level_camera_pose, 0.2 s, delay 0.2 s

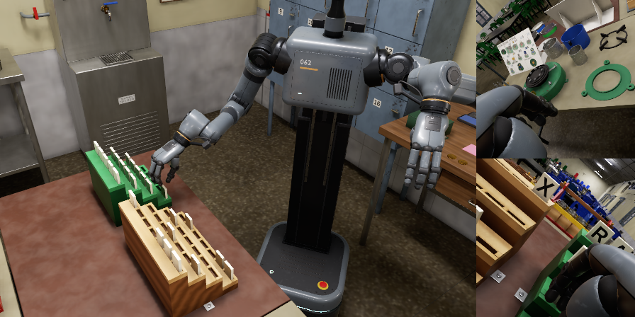R -239 845 1119, -17 98 -13, -78 -21 -59, 17, tips 17 30 123, 25 63 124, 6 64 125, -13 40 66. L 429 574 818, 0 100 0, 32 0 95, 96, tips 17 13 122, 29 -106 123, 6 -107 125, -18 -107 121. Camera 954, 1 56 83, 100 -1 0
R440711530483598487422479441017t500500500i500500500m500500500r500500500 L607644455500600500532500595096t500500500i500500500m500500500r500500500

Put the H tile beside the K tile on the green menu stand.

R445704508482597487422478442017 L607644454500600500532500595096
